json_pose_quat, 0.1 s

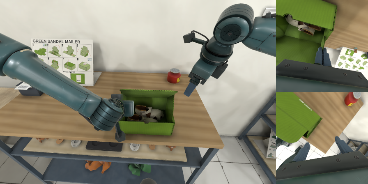R 492 -163 251, 34 3 -94, 76 -59 26, 85. L 482 98 145, 80 1 -60, -3 100 -2, 2. Base. Head 4 38. Camera 115 6 497, 79 6 -61, 7 -100 0
{"right": {"position": [0.492, -0.163, 0.251], "rotation": [0.066, 0.877, 0.448, 0.162], "gripper": 0.085}, "left": {"position": [0.482, 0.098, 0.145], "rotation": [0.446, -0.018, 0.895, -0.003], "gripper": 0.002}, "base": [0.000, 0.000, 0.000], "head": [0.072, 0.659]}

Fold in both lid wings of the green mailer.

{"right": {"position": [0.503, -0.158, 0.262], "rotation": [0.056, 0.847, 0.514, 0.122]}, "left": {"position": [0.482, 0.097, 0.145], "rotation": [0.445, -0.018, 0.895, -0.005], "gripper": 0.004}, "head": [0.070, 0.659]}
